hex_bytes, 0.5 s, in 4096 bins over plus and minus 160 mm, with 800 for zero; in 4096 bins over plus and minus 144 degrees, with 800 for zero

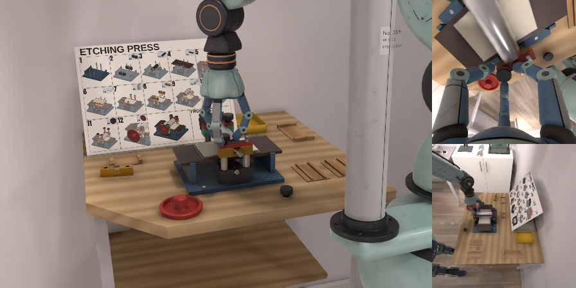R 9 358 965, 1 100 0, 70 -1 -72, 38, tips 0 -27 146, 24 13 146, -23 14 146. Base. Camera 482, -1 36 93, 100 2 0

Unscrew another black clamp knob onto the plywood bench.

7EF7FA80D800800800BA8800800800800800800800800800800800800
